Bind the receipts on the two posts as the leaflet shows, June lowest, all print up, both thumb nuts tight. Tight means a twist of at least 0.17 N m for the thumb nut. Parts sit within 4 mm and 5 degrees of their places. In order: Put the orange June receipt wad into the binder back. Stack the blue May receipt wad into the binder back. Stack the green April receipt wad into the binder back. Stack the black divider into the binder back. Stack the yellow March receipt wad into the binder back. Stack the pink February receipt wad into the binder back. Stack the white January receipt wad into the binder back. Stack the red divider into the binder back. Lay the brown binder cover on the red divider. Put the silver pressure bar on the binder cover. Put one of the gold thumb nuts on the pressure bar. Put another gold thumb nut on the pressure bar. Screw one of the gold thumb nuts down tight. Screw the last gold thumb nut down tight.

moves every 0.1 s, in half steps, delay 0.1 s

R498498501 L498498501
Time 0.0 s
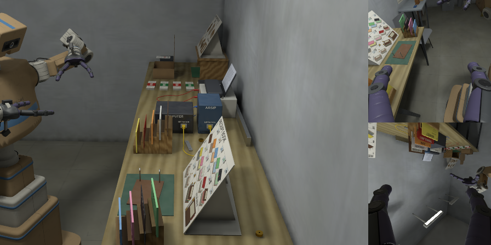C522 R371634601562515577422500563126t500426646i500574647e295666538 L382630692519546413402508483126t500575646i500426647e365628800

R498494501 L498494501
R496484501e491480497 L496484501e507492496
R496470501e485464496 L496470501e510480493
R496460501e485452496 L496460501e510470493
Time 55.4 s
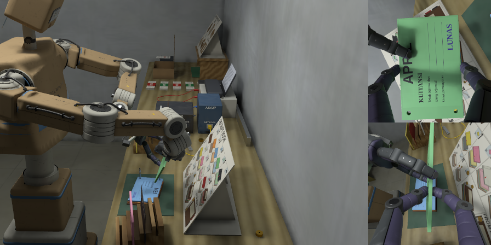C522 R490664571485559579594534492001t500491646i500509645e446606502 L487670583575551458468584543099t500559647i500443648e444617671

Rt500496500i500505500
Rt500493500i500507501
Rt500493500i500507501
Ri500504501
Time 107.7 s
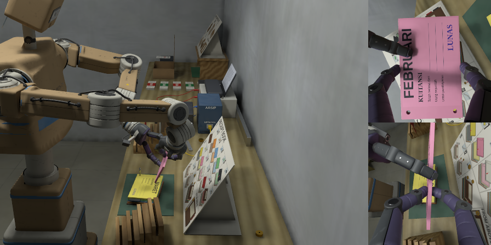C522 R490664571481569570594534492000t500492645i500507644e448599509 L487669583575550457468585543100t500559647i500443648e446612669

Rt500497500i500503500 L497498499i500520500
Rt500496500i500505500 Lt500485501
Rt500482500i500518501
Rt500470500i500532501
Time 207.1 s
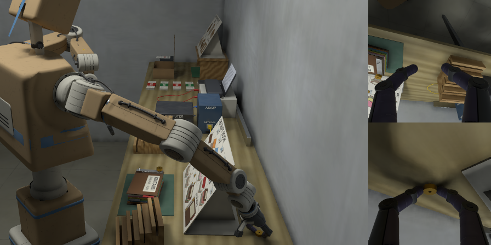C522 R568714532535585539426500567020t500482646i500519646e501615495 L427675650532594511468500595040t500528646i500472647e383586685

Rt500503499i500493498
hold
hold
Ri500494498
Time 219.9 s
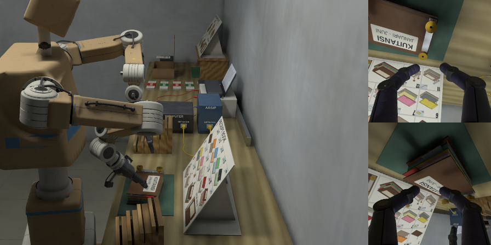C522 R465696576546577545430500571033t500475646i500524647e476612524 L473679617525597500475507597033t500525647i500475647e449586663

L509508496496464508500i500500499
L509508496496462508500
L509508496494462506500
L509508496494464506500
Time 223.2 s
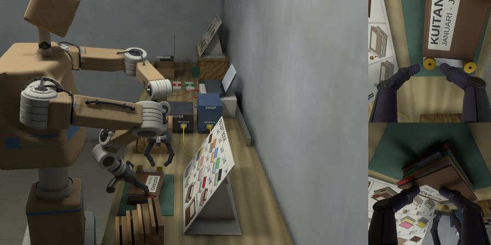C522 R467701579546576546430499571032t500475646i500523647e476612524 L481694613500600500400500493033t500525646i500476646e453601652

L499508498500480500500
Rt500500501i500502501 L500514500500490500500
Ri500502501 L498516501500496500500
L497510499
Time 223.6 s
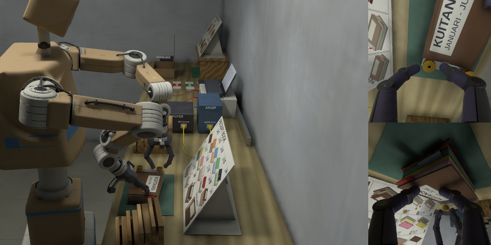C522 R467701579546576546430500571032t500475645i500524646e476612523 L481696612500600500403500478033t500525646i500476646e453604651

Rt500499501i500502501
hold
hold
Ri500503501 L498498501t500490500i500510500
Rt500498501 L499500503500502500500t500495499i500506499
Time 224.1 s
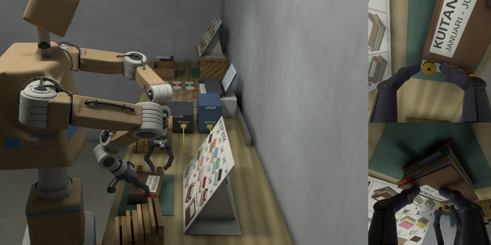C522 R467701579546576546430500571032t500476646i500524646e476612523 L481698612500600500403500477030t500523646i500477646e453605651

Lt500497500i500503500
L500498500500502500500t500500501i500501500
Ri500503502 L497498499500504500500t500492498i500509497
Lt500485495i500520493
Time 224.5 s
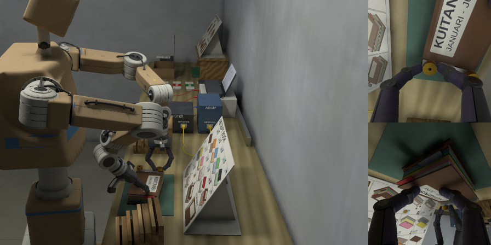C522 R467701579546576546430500571032t500476646i500524646e476612523 L481698613499600500402499479022t500520646i500481646e453605651

L498498501500504500500t500481491i500526488
Rt500497501i500504502 L498496501500514500500t500483492
L498496501499550498500t500482492i500525488e503484498
L498496501499586498500t500483493
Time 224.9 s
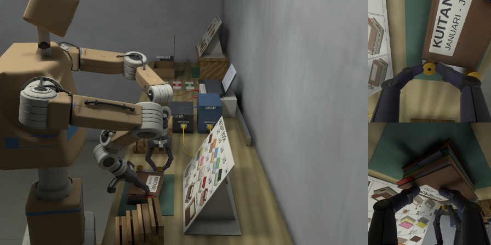C522 R467701579546576546430500571032t500475646i500523646e476612523 L481698613499600500401499488017t500517645i500483646e453605650

Ri500505502 L499496498500604500500
L499496498500606500500
Ri500506502 L500496500500610500500e503470486
L498496501500606500500
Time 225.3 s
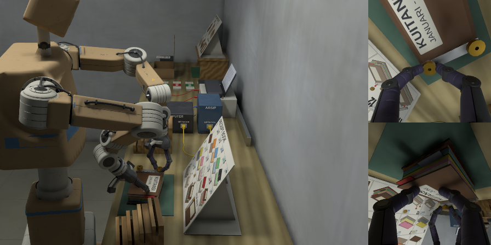C522 R467701579546576546430500571032t500475646i500523646e476612523 L481699613500600500419500559017t500517645i500483645e454601649

L497496499500606500500
Ri500507502 L497496499500608500500
L498496501500608500500
L497496499500608500500
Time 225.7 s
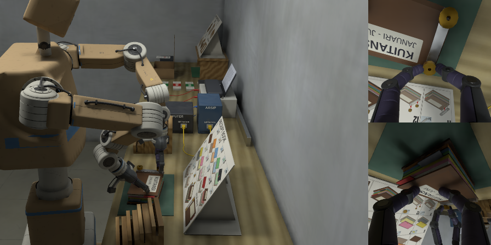C522 R467701579546576546430500571032t500475646i500523646e476612523 L481698613500600500484500599017t500517645i500483645e454595647

L497496499500608500500e499492491
Ri500508502 L497496499500608500500e502500499
R497506502 L499496498500610500500e502504499
L499496498500608500500e502504499
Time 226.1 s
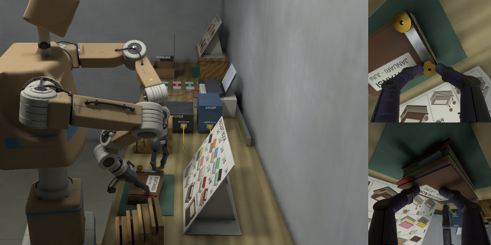C522 R467701579546576546430500571032t500475646i500523646e476612523 L481698613500600500559500581017t500517646i500483645e454593645

L497496499500608500500
Ri500508502 L497496499498608501500e499500498
L497496499498606501500e497506502
L497496499500608500500e501506502
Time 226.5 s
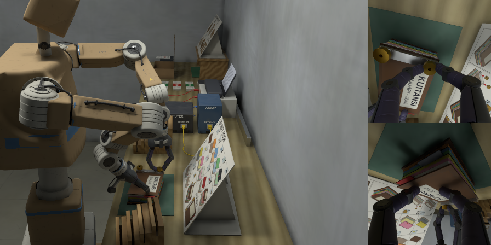C522 R467701579546576546430500571032t500475646i500524647e476613523 L481698613499600500600501506017t500517646i500483645e454593645

Ri500508502 L497496499499608498500
Rt500497502 L497496499500608500500e499500496
L497496499500608500500e502502499
L498496501500606500500e500504500
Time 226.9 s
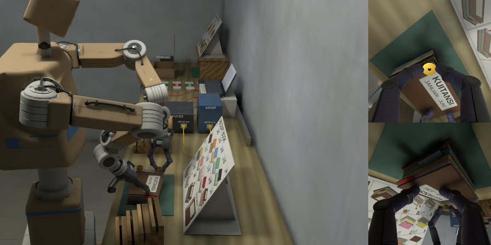C522 R467701579546576546430500571033t500475646i500524647e476613523 L481698613500600500581501441017t500517646i500483645e454593645

Rt500497501i500508501 L498496501500610500500e499502498
L497496499500608500500e499502498
L497496499500608500500e499502498
L498496501498610501500e503500501
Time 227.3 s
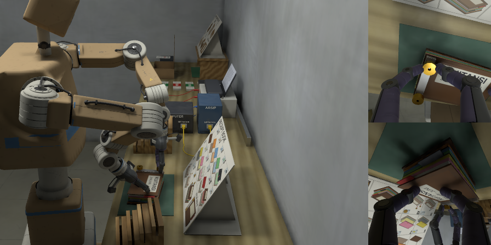C522 R467701579546576546430500571034t500476646i500526646e476613523 L481699613500600501505501400017t500517646i500483646e454594645

Rt500496501 L498496501498608501500e501502502
Ri500506502 L497496499499608498500
L497496499499610498500
Ri500505502 L500496500500602500500
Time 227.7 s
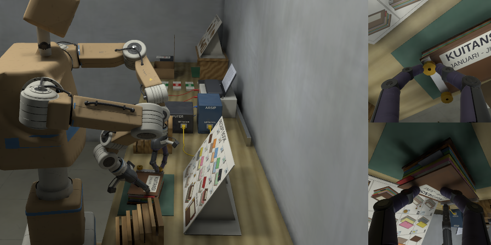C522 R467701579546576546430500571034t500475646i500526646e476613523 L481699613500600500441500419017t500517646i500483645e454593645

L498496501500566500500
L498496501500526500500
R496506501498500501500
Ri500505502
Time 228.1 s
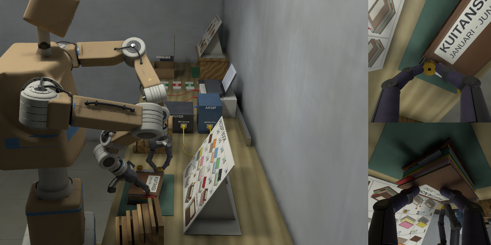C522 R467701579546576546430500571034t500475646i500525646e476613523 L481699613500600500415500448017t500517646i500483645e454590643

hold
Lt500487495i500520492
L497496499500498500500t500496499i500507498
L497496499500494500500t500501500i500499500
Ri500505502 L497496499500482500500t500503500i500497500
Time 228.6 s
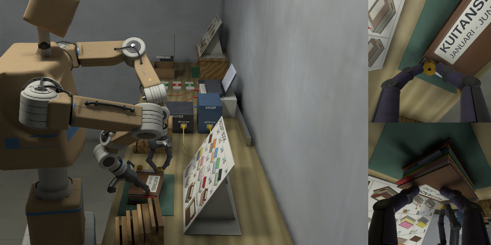C522 R467701579546576546430500571034t500474646i500525647e476613523 L481698613500600500416500446019t500518646i500482646e454590643

L498494501500466500500t500505500i500495500
L500494500500434500500t500506500i500494500
L498496501500404500500
L497498499500390500500i500497500
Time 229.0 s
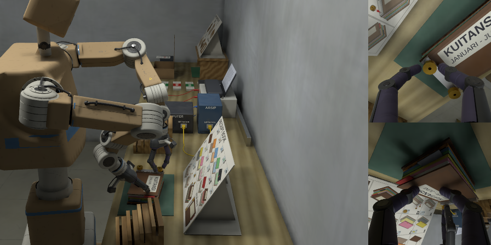C522 R467701579546576546430500571034t500474646i500525647e476613523 L481698613500600500440500420030t500523646i500477646e454591644

Rt500498500 L497500499502390499500
L499500498502388499500
L497498499500388500500
L498496501500388500500
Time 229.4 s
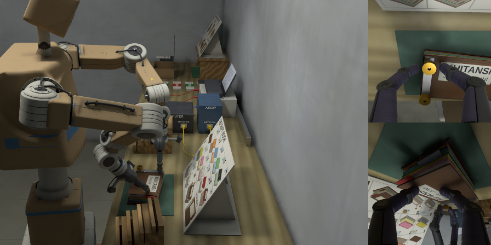C522 R467701579546576546430500571034t500474646i500525647e476613523 L481698613500600500517500401033t500525646i500475646e454597648

Rt500499501 L498498501500390500500
L497498499500386500500
L497498499500388500500
L497498499501388502500
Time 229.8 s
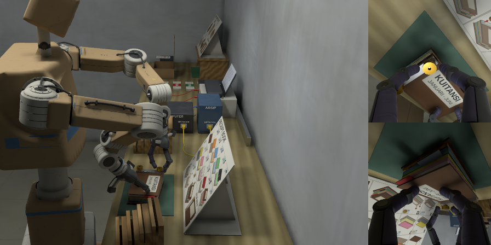C522 R467701579546576546430500571034t500474646i500525647e476613523 L481698613500600499589500454033t500525646i500475646e453604651

Rt500499500 L497498499501390502500
L499498498502388499500e501506494
L498498501502386499500e501496497
Rt500500501 L497496499500388500500e502498496
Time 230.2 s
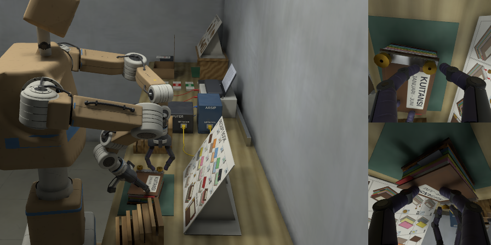C522 R467701579546576546430499571034t500474646i500525647e476613523 L481698613500600500595500533033t500525646i500475646e453606651

Ri500505501 L497498499500386500500e501500497
L497498499500386500500e501502497
L500498500500386500500e501500497
L498498501500388500500e501500497
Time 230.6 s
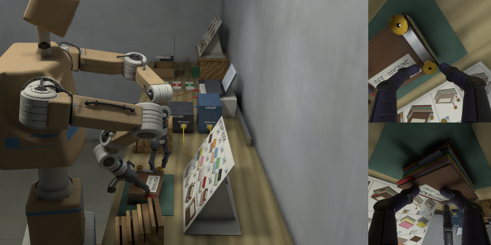C522 R467701579546576546430500571034t500475646i500525647e476613523 L481698612500600500550500587033t500525646i500475646e453606651

L498498501500386500500e501502497
Rt500499500 L497498499500386500500e501500497
L497498499500388500500e502502496
Ri500503502 L497496499500388500500e500500500
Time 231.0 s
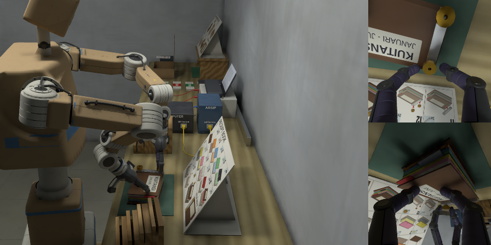C522 R467701579546576546430500571034t500475646i500525646e476613523 L481698612500600500461500592033t500525646i500475646e453606651

L498496501500386500500e500500500
L498496501500386500500e498500501
L497498499500388500500e501500497
L497498499500388500500
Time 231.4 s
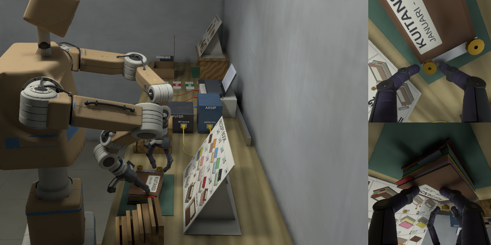C522 R467701579546576546430500571034t500474646i500525647e476613523 L481698613500600500410500543033t500525646i500475646e453606651

Rt500501500 L499498498500394500500e497510502
L498498501500434500500
L497498499500474500500
Ri500503501
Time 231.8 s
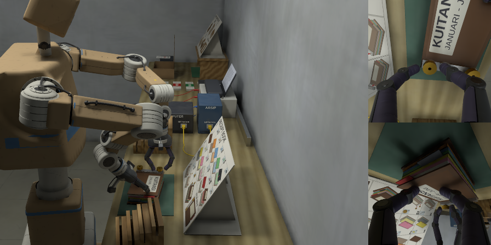C522 R467701579546576546430499571034t500474646i500525647e476613523 L481698613500600500401500484033t500525646i500475646e452607651

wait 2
Ri500503501
Rt500501500 L498498501t500495500i500510501
L498500501
L498500501500502500500t500495500i500506500
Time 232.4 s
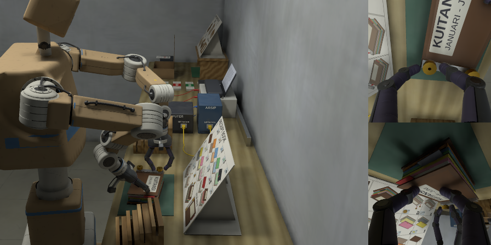C522 R467701579546576546430500571034t500475646i500525647e476613523 L481698613500600500401500484028t500523646i500479647e452607651

L497500499500504500500t500495500
Lt500497499i500507498
L497498499500502500500t500490496i500518493
L498498501500504500500t500485493i500527488
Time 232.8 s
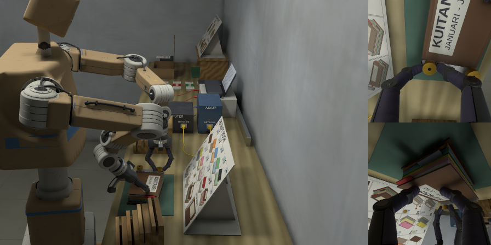C522 R467701579546576546430500571034t500475646i500525647e476613523 L481698613500600500401499486020t500519646i500482647e452607651

Ri500502501 L497498499500506500500t500482492i500529486
Rt500501500 L497498499500530500500t500483493i500528487
L497496499500572500500
L497496499500604500500
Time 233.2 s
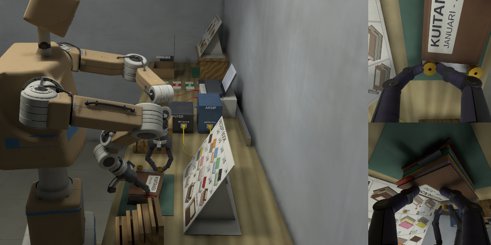C522 R467701579546576546430500571034t500475646i500525646e476613523 L481699613499600500401499512018t500518645i500484646e453606651

Rt500502500 L497496499500612500500
L497496499500614500500e505474489
L498496501500614500500
Ri500501501 L498498501500614500500
